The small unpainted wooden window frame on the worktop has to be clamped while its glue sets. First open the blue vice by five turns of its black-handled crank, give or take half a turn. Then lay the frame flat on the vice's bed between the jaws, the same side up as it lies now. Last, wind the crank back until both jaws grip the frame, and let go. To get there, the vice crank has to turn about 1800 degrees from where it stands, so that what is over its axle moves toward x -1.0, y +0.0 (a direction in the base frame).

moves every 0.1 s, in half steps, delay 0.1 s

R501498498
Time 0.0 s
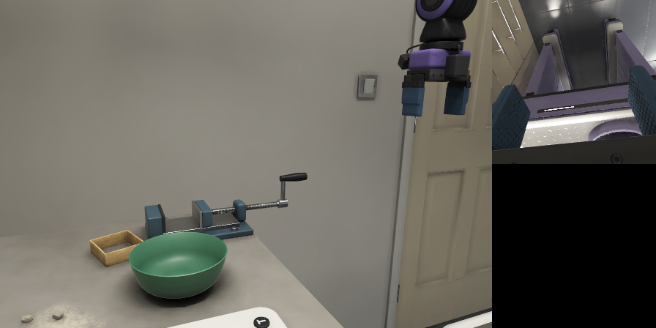C512 R587512410500600500594500534094e626392343

R496500499502496501500
R489506502502488504500
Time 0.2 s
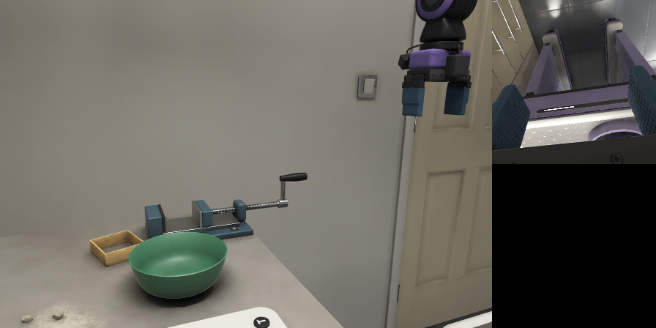C512 R587512410500600500594500535094e625392343

R479512505501478506500
R472516510503470507500
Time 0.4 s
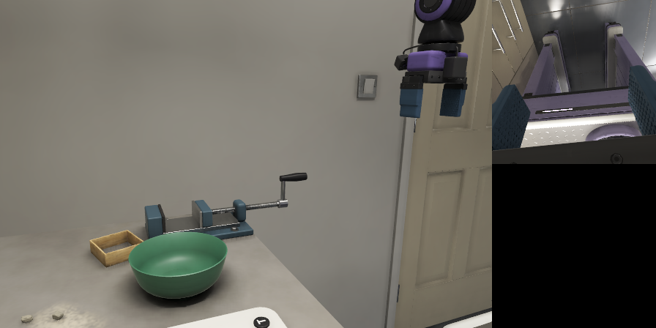C512 R585513411498600501591502542094e624393345

R469516510504466508500
R469516510504466508500
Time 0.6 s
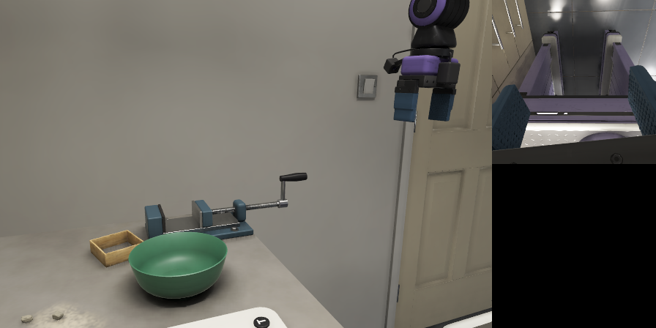C512 R581515413495600502584503554094e623394348

R466518511504466508500
R466518511504466508500
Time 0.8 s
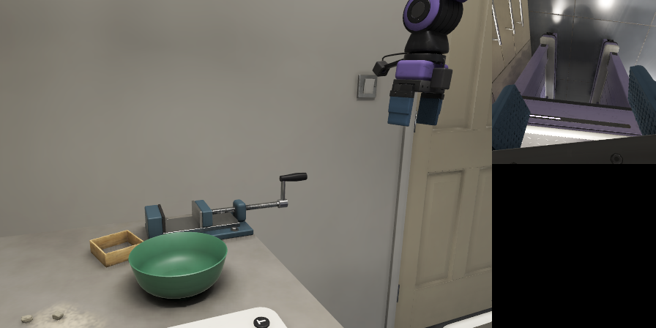C512 R577518414492600502577505564094e621394351

R467518509504464508500
R469516510504464508500
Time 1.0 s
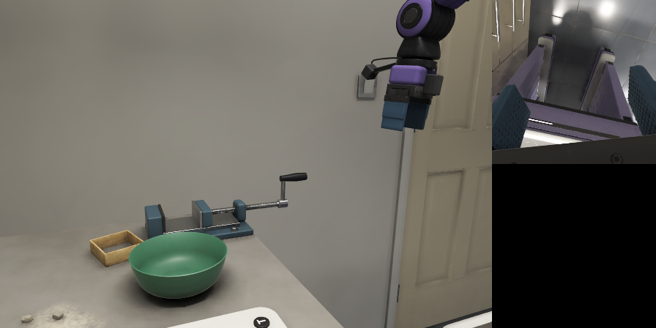C512 R574520416489599503567505574094e620396354

R469518510503464507500
R467518509502466508500
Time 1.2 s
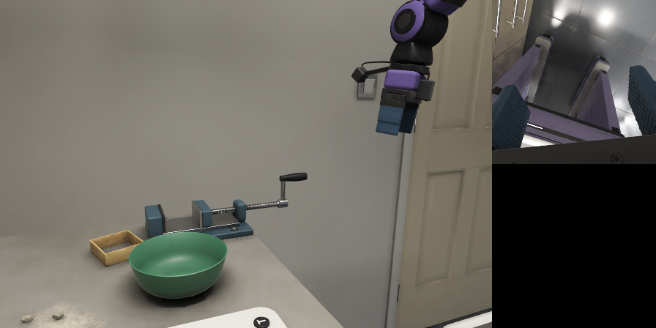C512 R570522417486599502556506583094e619397358

R467518509503466509500
R469516510504466508500
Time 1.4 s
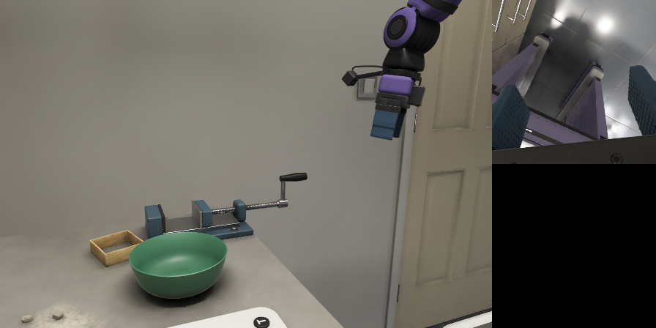C512 R567524419483599501545507589094e618398362

R468516512504466508500
R466518511503466509500
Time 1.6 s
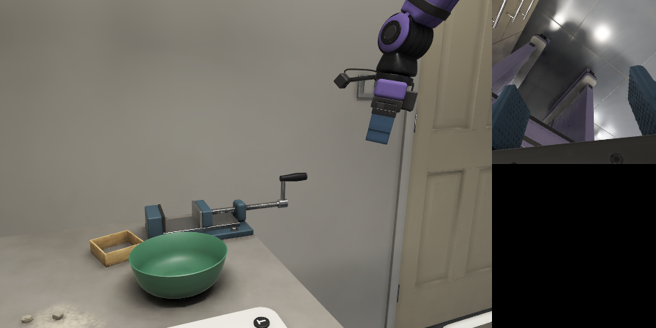C512 R563526420480598500533507594094e617400366

R467518509503466509500
R467518509504466508500
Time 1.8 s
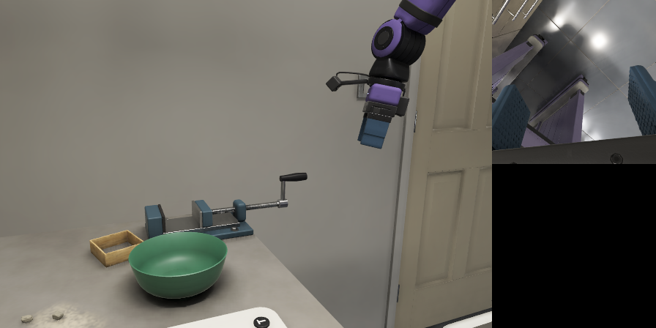C512 R559528421477597498520506598094e617402371

R467516509504464508500
R469516510504464508500
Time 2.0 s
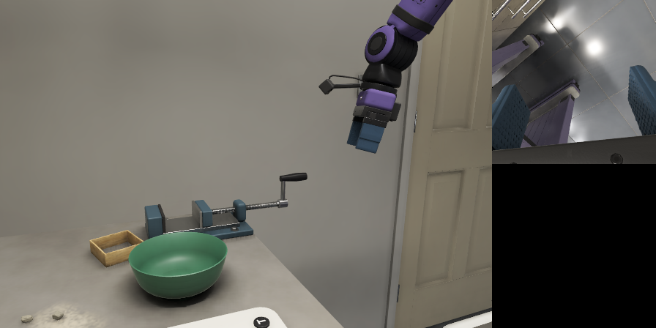C512 R556531423475597497506505600094e617404376

R469518510503466509500
R468518507502466508500
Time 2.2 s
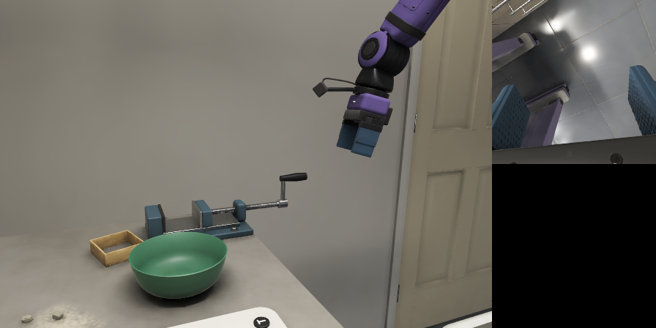C512 R552533424473596494493504600094e617407381

R470516508503468507500
R473514508503472507500
